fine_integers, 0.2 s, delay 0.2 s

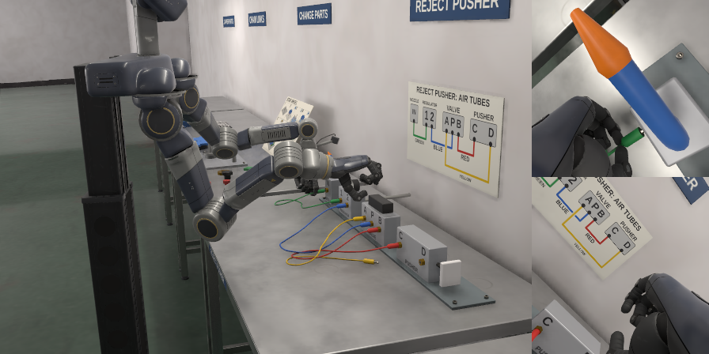R 590 -281 228, 61 0 -79, 75 31 59, 14, tips 17 26 106, 17 67 107, 6 44 75, -10 40 66, -22 39 59. L 516 323 43, 12 -57 -82, 20 -79 58, 0, tips 17 -37 107, 19 -53 109, 6 -43 74, -10 -41 66, -22 -39 59. Base. Camera 293 -1635 631, 3 97 -25, 100 -4 -4
59001,-28101,22816,14987,20743,5204,1420,1677,2630,10645,1721,6749,10735,621,4352,7450,-998,4014,6625,-2170,3898,5926,51580,32298,4303,25088,3074,646,0,1727,-3699,10739,1904,-5274,10906,647,-4324,7399,-983,-4055,6559,-2176,-3874,5926,0,0,0

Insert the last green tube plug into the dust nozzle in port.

58986,-28123,22819,14990,20745,5204,1418,1688,2649,10584,1672,6754,10733,616,4367,7491,-970,4035,6604,-2143,3894,5961,52791,32543,4543,24787,4671,142,0,1929,-4956,10078,2166,-4129,10145,649,-4324,7099,-983,-4055,6259,-2076,-3974,5726,-1,-3,-1
